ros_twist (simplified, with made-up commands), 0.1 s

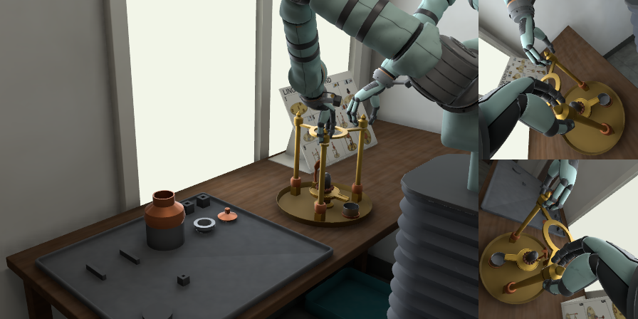R 394 -94 250, 0 -1 -100, 64 77 -1, 30, tips 12 18 104, 20 60 105, 5 61 105. L 394 89 250, -1 0 -100, -24 97 0, 29, tips 13 -18 104, 20 -60 105, 6 -60 105. Base. Camera -377 1195 698, 65 -67 -36, -72 -70 0

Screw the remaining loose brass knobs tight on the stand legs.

right_twist: {linear: {x: -0.004, y: 0.002, z: 0.000}, angular: {x: 0.01, y: -0.01, z: 1.98}}
right_gripper: {position: 0.032}
right_thumb: {thumb_x: 0.012, thumb_y: -0.007, thumb_z: 0.001}
right_index: {index_x: 0.000, index_y: 0.000, index_z: 0.000}
right_middle: {middle_x: 0.000, middle_y: 0.000, middle_z: 0.000}
left_twist: {linear: {x: -0.002, y: 0.004, z: -0.001}, angular: {x: 0.01, y: -0.03, z: 1.94}}
left_gripper: {position: 0.031}
left_thumb: {thumb_x: 0.000, thumb_y: 0.000, thumb_z: 0.000}
left_index: {index_x: 0.000, index_y: 0.000, index_z: 0.000}
left_middle: {middle_x: 0.000, middle_y: 0.000, middle_z: 0.000}
cmd_vel: {linear: {x: 0.000, y: 0.000}, angular: {z: 0.00}}
